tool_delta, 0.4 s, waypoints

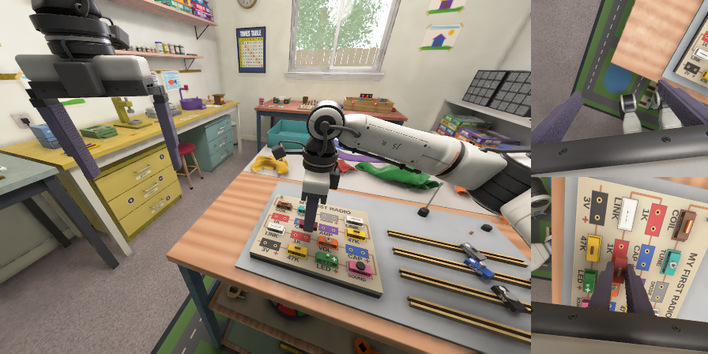R 112 341 324, 1 100 -1, 29 0 96, 19. L -236 154 284, 0 100 0, 97 0 22, 128. Base. Camera 430, 0 53 85, 100 0 0

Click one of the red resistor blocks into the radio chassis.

R515498504500502504481 L500500500500500500500
